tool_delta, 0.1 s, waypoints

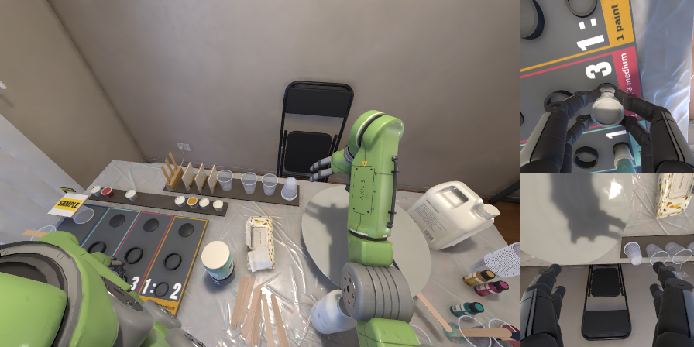R 243 487 413, 3 94 34, -99 -2 14, 126, tips 18 -74 147, 18 74 147, -18 74 147, -18 -74 147. L -492 727 171, 0 100 0, -40 0 -92, 18, tips 19 17 146, 18 -17 146, -18 -17 146, -18 17 146. Base. Camera 791, 0 75 66, 100 0 0

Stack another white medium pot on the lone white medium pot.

R500500500 L500500500500500501510t500506500i500494500m500495500r500505500 B500501500
